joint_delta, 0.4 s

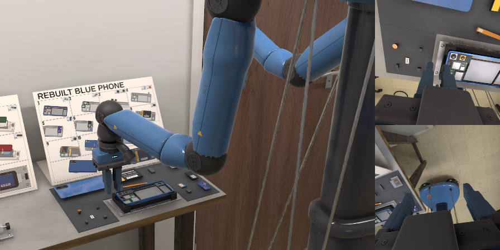R joints -15 42 72 0 -114 15, 633 -68 256, 0 0 -100, 0 -100 0, 94. L joints 31 2 99 1 -100 -21, 394 401 68, 0 -1 -100, 16 -99 1, 18. Torso joints 830. Base. Camera -828 669 764, 86 -35 -37, -36 -93 3

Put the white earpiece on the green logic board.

R500499502500500500500 L597518435496548389500
